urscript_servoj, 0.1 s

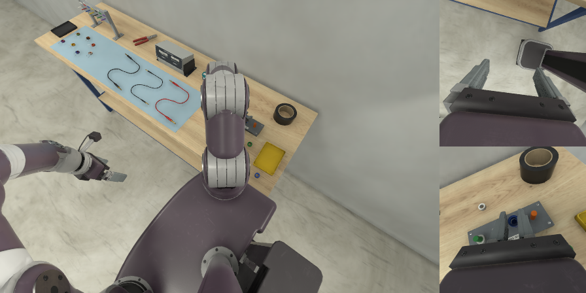R joints 52 45 63 71 -127 53 0, 195 -594 73, -20 -78 -60, -96 26 -2, 24. L joints -20 26 27 94 26 33 91, 420 -4 232, -5 -24 -97, -100 -4 6, 94. Torso joints 875. Camera -21 -53 879, 26 -35 -90, -81 -59 0
servoj([0.9101, 0.7896, 1.0960, 1.2387, -2.2148, 0.9228, 0.0036]) # right
rq_move(191) # right
servoj([-0.3563, 0.4584, 0.4681, 1.6416, 0.4561, 0.5829, 1.5854]) # left
rq_move(0) # left
set_torso([0.875])

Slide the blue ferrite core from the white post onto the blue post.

servoj([0.9165, 0.8021, 1.0908, 1.2265, -2.2195, 0.9199, -0.0009]) # right
rq_move(255) # right
